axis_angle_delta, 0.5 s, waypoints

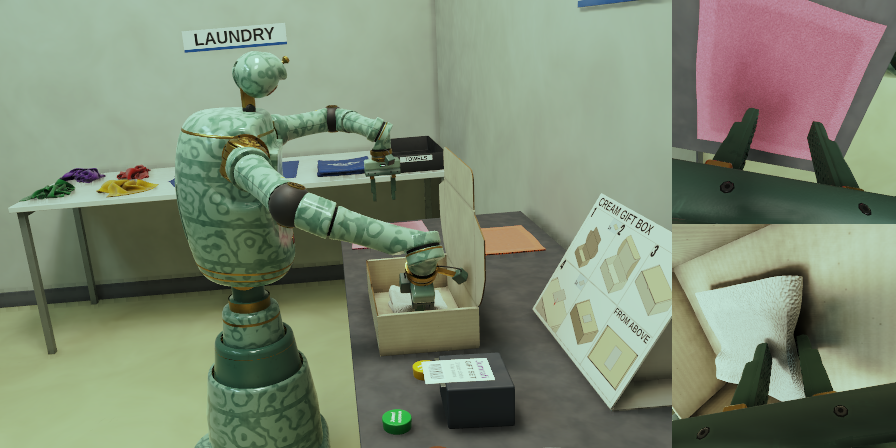R 450 -468 29, -1 53 -85, -2 -85 -53, 26. L 444 191 133, 0 -1 -100, -100 1 0, 49. Base. Camera 269 -1857 638, 1 96 -27, 100 -3 -8

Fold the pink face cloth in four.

right position: -0.3 -0.7 5.2; rotation: -1.00 -0.04 0.00 5.8; gripper: 4.7
left position: 0.0 0.0 0.0
base: 0.0 0.0 0.0
